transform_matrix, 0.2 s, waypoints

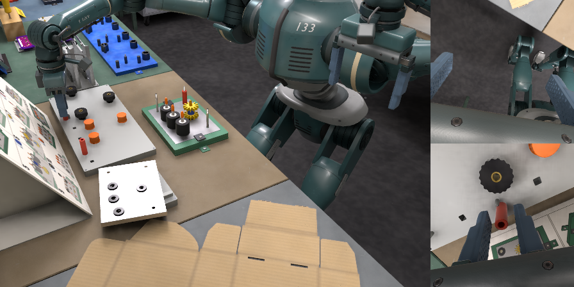R 579 -369 53, 0 0 -100, 49 87 0, 28. L 309 319 284, 0 0 -100, 0 -100 0, 110. Base. Camera 970 606 657, -57 -57 -60, -71 70 0
right matrix: -0.870 0.494 -0.003 0.579 0.494 0.870 -0.001 -0.369 0.002 -0.002 -1.000 0.053; gripper: 0.028
left matrix: 1.000 0.001 0.001 0.309 0.001 -1.000 -0.001 0.319 0.001 0.001 -1.000 0.284; gripper: 0.110
base: 0.000 0.000 0.000

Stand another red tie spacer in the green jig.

right matrix: -0.869 0.494 -0.002 0.579 0.494 0.869 -0.001 -0.369 0.001 -0.002 -1.000 0.048; gripper: 0.023
left matrix: 1.000 0.001 0.001 0.309 0.001 -1.000 -0.001 0.319 0.001 0.001 -1.000 0.283
